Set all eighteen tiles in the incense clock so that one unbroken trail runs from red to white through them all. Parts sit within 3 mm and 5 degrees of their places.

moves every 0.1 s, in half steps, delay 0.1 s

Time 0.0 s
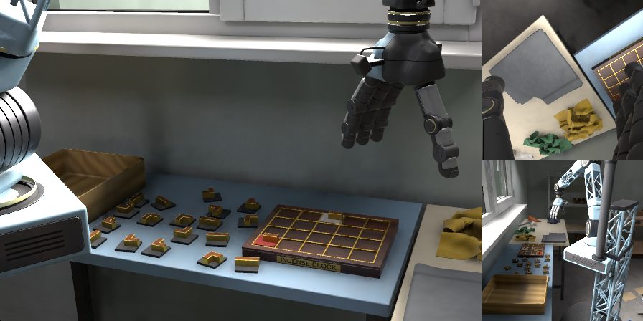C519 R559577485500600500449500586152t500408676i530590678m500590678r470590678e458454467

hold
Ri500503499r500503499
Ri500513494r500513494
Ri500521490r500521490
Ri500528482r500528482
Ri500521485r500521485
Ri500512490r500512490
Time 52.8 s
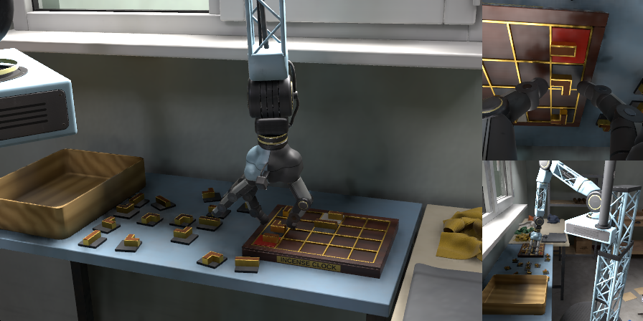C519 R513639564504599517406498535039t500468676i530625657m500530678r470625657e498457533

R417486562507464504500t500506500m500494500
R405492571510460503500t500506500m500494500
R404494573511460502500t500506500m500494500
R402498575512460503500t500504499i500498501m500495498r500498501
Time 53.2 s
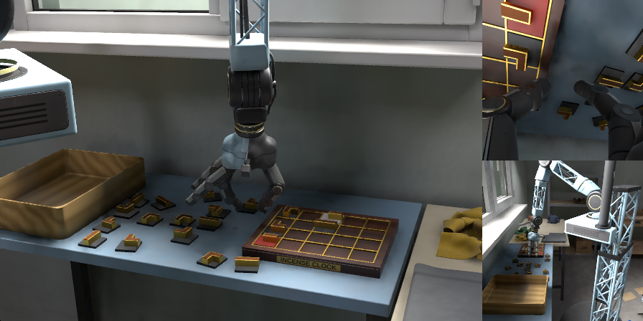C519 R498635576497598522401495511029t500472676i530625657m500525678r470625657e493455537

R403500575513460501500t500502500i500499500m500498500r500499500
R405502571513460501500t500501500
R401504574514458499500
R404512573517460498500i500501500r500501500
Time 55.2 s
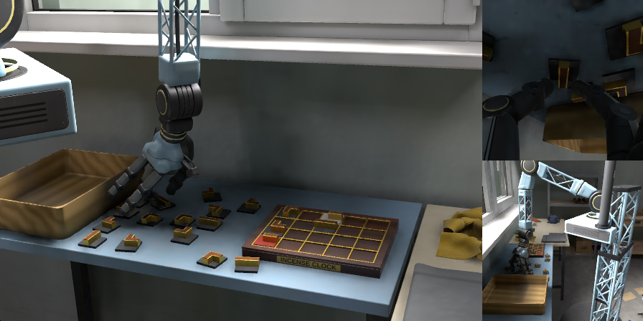C519 R447644617476590536421504439022t500476676i530624657m500522678r470624657e465467575

R498518499
R500510500t500502500m500498500
R500504500500498500500t500505500m500495500
Rt500505500
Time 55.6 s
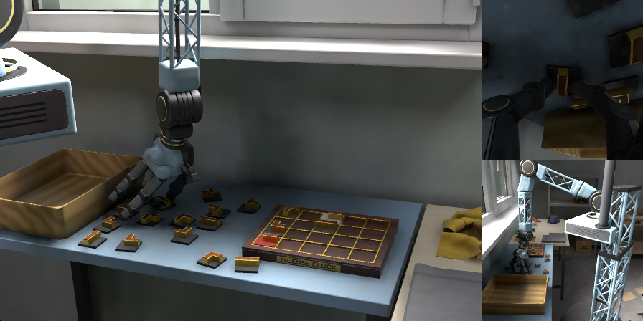C519 R447647617476590536421504439021t500477676i530624657m500521678r470624657e465470577

R502504501500500500500t500505500m500495500
R502504501500502500500t500501500m500495500
Rm500495500
Rt500502500m500499500
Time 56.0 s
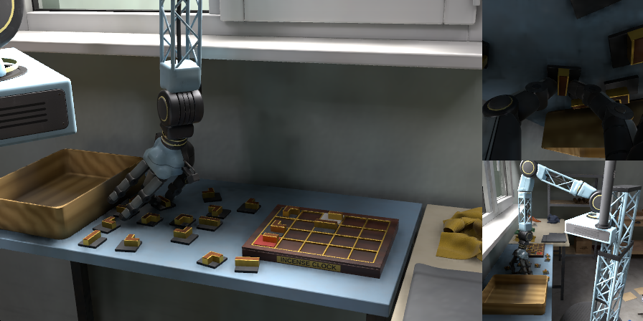C519 R447647617476590536421503439013t500480676i530624657m500516678r470624657e466470577

Rt500506498i500499501m500494498r500499501
Ri500496503m500494497r500496503
Ri500495505r500495505
Ri500495504r500495504
Ri500493505r500493505
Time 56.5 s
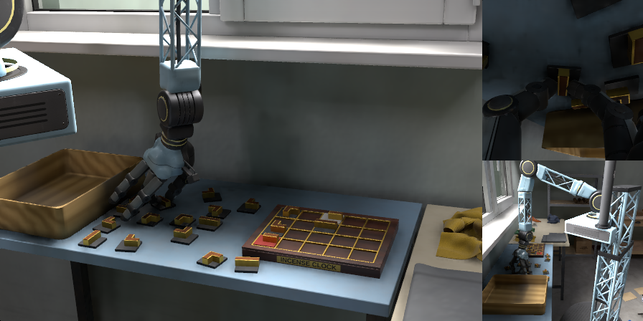C519 R447648617476590537421504439012t500481676i530620661m500516677r470620661e466470577

hold
Ri500494504r500494504
Ri500495503r500495503
hold
hold
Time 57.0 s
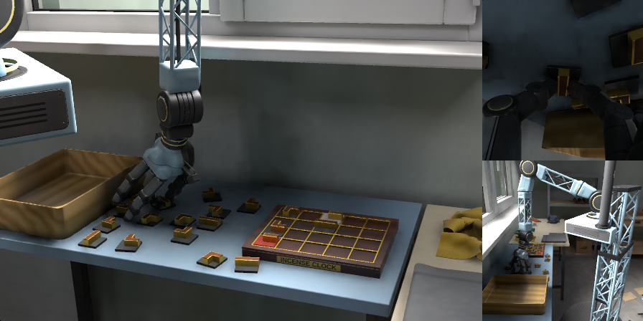C519 R447648617476590537421504439012t500481676i530611667m500516677r470611667e465470577

R501490498
R502476497
R518460490500508500500t500505498i500498502m500493498r500498502
R538454476497518501500i500495503r500495503
R566458460494528499500t500506498i500493504m500492497r500493504
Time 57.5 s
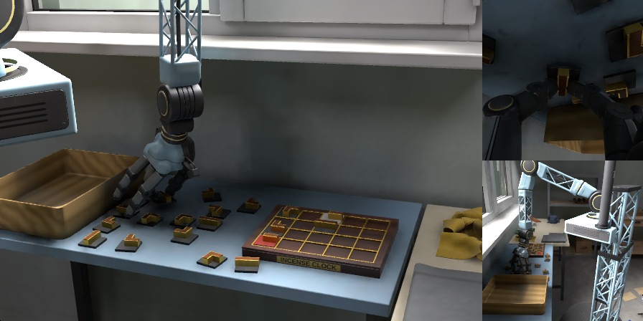C519 R449643616477590537419504441010t500482676i530610667m500515677r470610667e466466575

R588464445492538498500i500492505m500490497r500492505
R600472441494544499500t500507497i500493504m500489496r500493504
R601480439496544500500t500508497i500493504m500488495r500493504
R604490438497544498500t500509497i500493504m500487495r500493504
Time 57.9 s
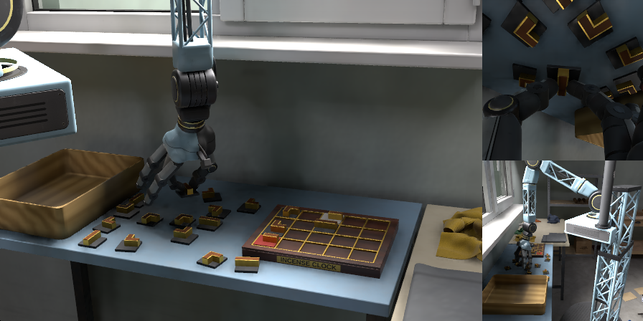C519 R466635606488592538407502464009t500482676i530603672m500515677r470603672e470457566

R601494439499544497500
R601498439499544497500i500496502r500496502
R602502437502546497500
R604504438504544498500e535510472
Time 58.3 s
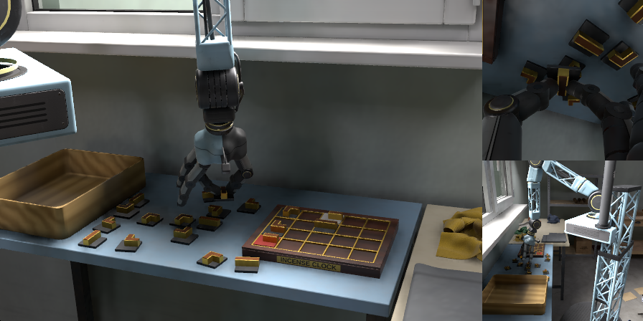C519 R488634592501592538400503496009t500482676i530596676m500515677r470596676e476455559

R600506441504542498500e541512466
R589506448505538499500e536514470
R570506456505532499500e527514479
R546506469504522498500e520512486
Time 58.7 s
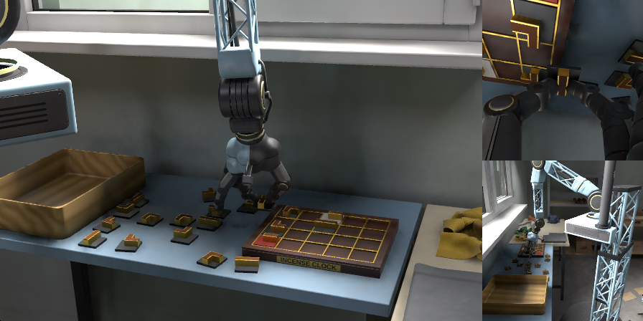C519 R509635580514591539404503527009t500483676i530594677m500515677r470594677e484457552

R530504481502514497500e511508493
R515502490501506498500t500507497m500489495e503504499
Rt500504498m500493497
Rt500503499i500503498m500495498r500503498
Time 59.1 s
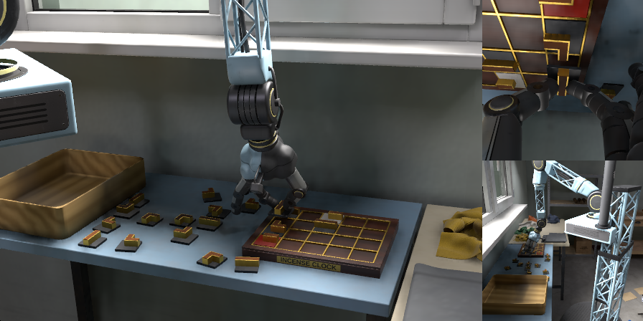C519 R517636575519590539408503538009t500483676i530594677m500515677r470594677e488459549

Rt500504499i500505497r500505497
Ri500506497r500506497
R502502501498500499500i500505498r500505498
R501506503497498498500
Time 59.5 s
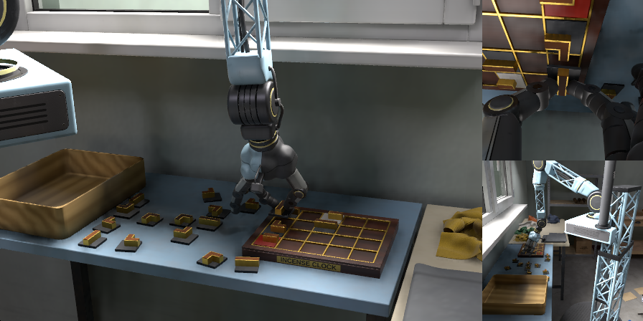C519 R517636575519590539408504538010t500482676i530598674m500515677r470598674e487459550

R499510502497498498500
R500514500
R501518498498500499500
R500522500i500501499m500494498r500501499
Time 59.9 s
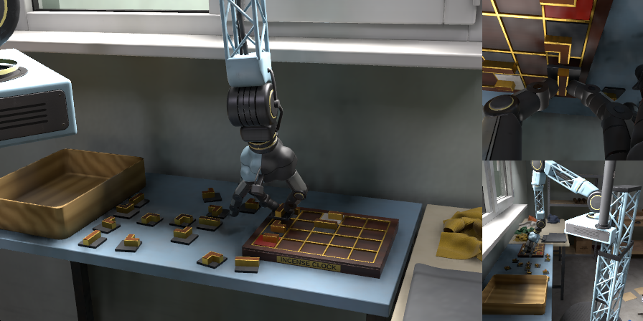C519 R517638575520591537407505537010t500482676i530602673m500515677r470602673e486461552

R497518501
R500512500
R501508498
R501506498t500503499m500495499
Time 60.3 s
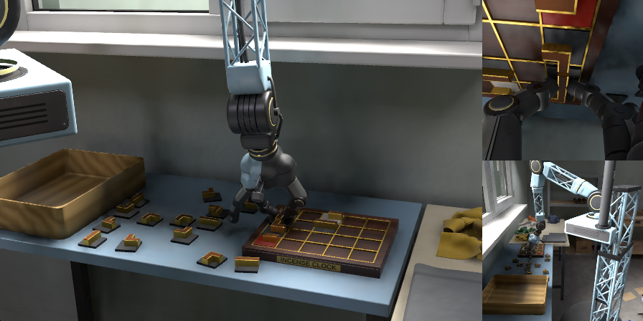C519 R517642575520591537407506537010t500482676i530602672m500515677r470602672e487464554

Rt500501500m500498500
Rt500499500m500501500
hold
Rt500499500m500501500
Rt500499500m500501500
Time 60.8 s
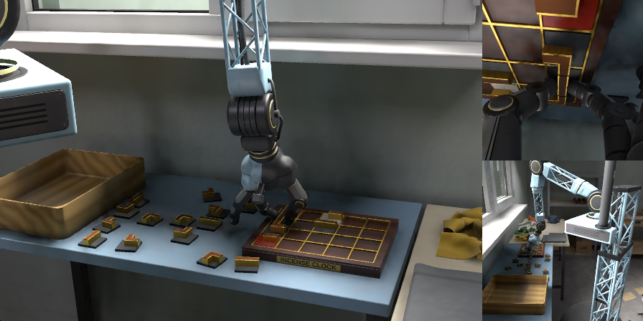C519 R517642575520591537407506537012t500481676i530602672m500516678r470602672e487465555

Rt500496500m500504500
Rt500495500m500505500
Rt500497500m500505500
Rm500505500
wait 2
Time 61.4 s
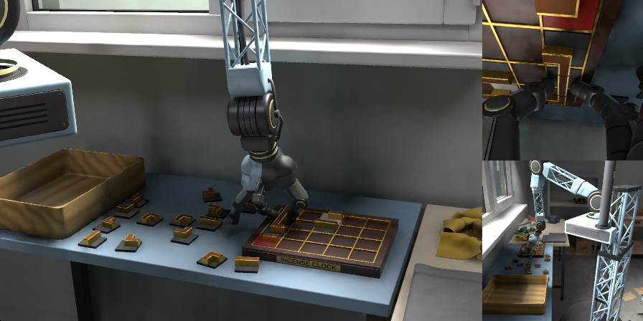C519 R517642575520591537407506537020t500477676i530602672m500521677r470602672e487465555

hold
Rm500501501
Rm500500501
R500498500
R500488500
R497476498499502502500t500499500i500502499m500499500r500502499
R483470485497512510500i500512493r500512493
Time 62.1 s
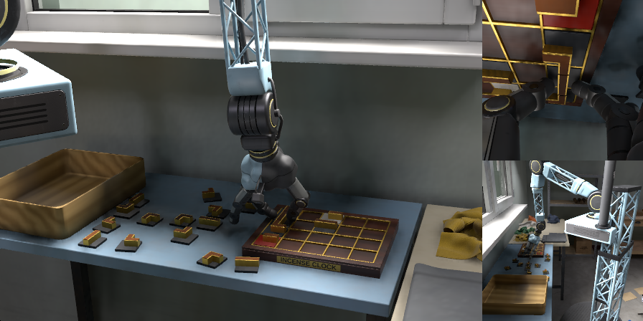C519 R517641575520591537407506537022t500477676i530602672m500522678r470602672e487464554

R464470470493524519500t500498500i500515491m500501500r500515491
R445476451487538530500t500495500i500515490m500504500r500515490
R432484439481550535500i500511491m500505500r500511491
R426492433478554538500i500508493r500508493
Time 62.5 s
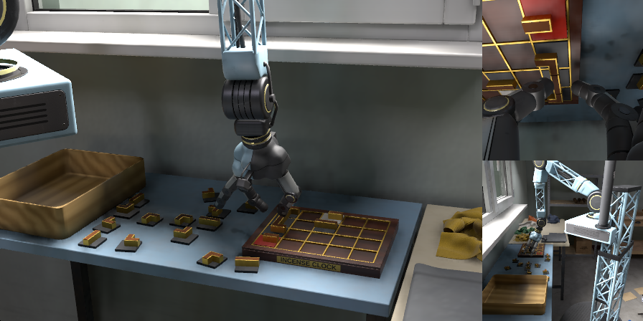C519 R510636569514595529415497552024t500475676i530616664m500523678r470616664e487455546

R422500431474556536500
R426508433472558532500
R426516436471556529500
R435524445472550523500i500501499r500501499
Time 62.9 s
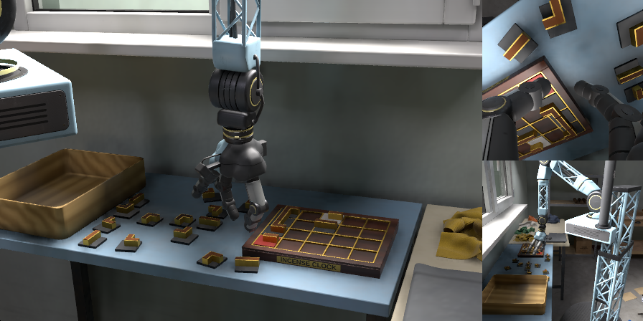C519 R494635554498600510445491583031t500472676i530624658m500527678r470624658e491451537

R450526454475540518500
R464520470481528512500
R477512480488518509500
R490506489
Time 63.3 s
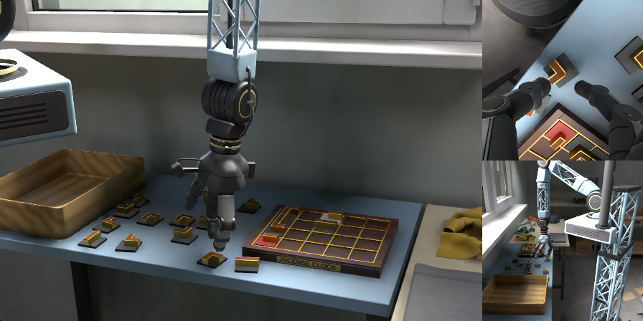C519 R482640544486599495473501596032t500472676i530624657m500527678r470624657e493456539

R498502496497502501500
hold
hold
R500512500
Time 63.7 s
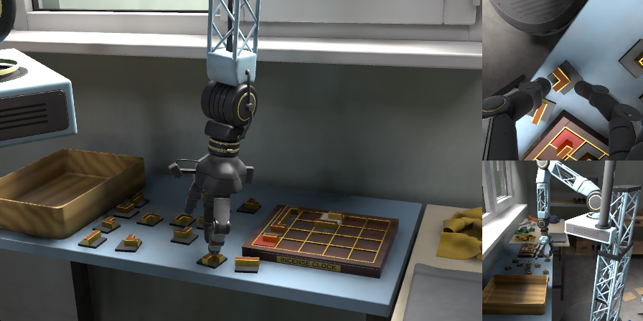C519 R481641543484598493477503597032t500472676i530624657m500527678r470624657e493457540

R499522502
R499528502
R499526502
R498522499502502501500
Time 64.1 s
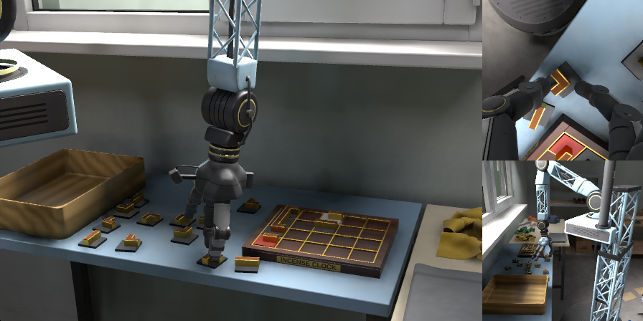C519 R481645543484598493477503597032t500472676i530624657m500527678r470625657e494461541

R500514500t500503499m500498500
R500506500500500500500t500506499m500495500
Rm500496501
Rt500505500
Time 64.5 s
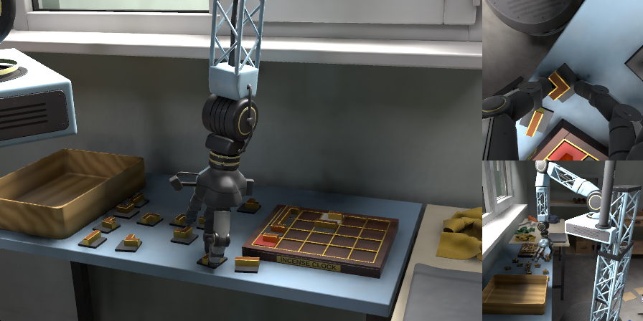C519 R480647543483598494477503597029t500473676i530624657m500526678r470625657e496464542

Rt500499500m500496501
R501504498t500499500m500496500
Rm500495500
Rm500495500
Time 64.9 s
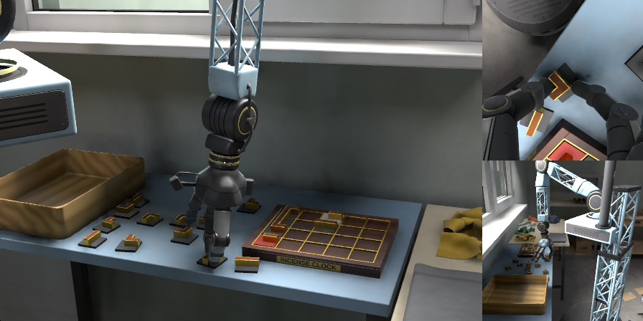C519 R480647543484598494477502597024t500474676i530624657m500522678r470625657e496464541

hold
Rt500504499i500499501m500497499r500499501
Rt500509497i500495505m500493497r500495505
R499500497t500512496i500493506m500488495r500493506
